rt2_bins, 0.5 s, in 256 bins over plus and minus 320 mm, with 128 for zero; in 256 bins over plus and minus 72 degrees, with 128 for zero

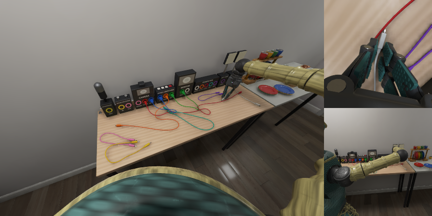R 832 -442 873, -14 12 -98, 65 76 0, 14. Base. Head 5 46. Camera 131 5 1414, 70 6 -72, 8 -100 0

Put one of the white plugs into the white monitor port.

0 128 129 124 128 128 128 224 128 128 128 128 128
